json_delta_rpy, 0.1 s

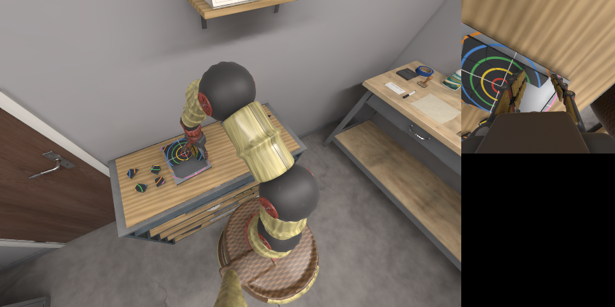R 543 103 55, -1 0 -100, -80 -60 0, 59. Base. Camera 39 163 870, 46 -23 -86, -44 -90 0

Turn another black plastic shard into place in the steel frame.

{"arm": {"position": {"x": 0.4, "y": 1.4, "z": 7.1}}}
